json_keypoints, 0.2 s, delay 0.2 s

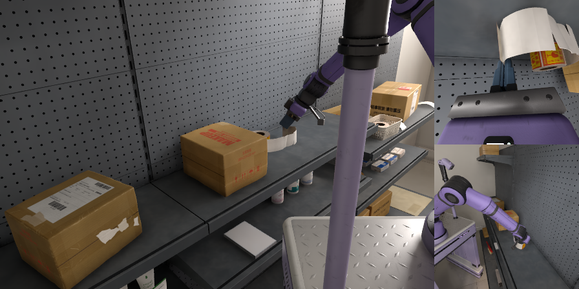R 914 215 62, 14 55 -82, -97 25 0, 0. Camera -276 364 517, 91 9 -41, 7 -100 -6
{"arm": {"points": [896.8, 149.1, 160.8, 923.8, 212.7, 62.2, 904.4, 217.7, 62.2]}}

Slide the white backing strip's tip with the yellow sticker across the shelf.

{"arm": {"points": [924.5, 121.1, 160.4, 951.5, 184.8, 61.8, 932.2, 189.8, 61.8]}}
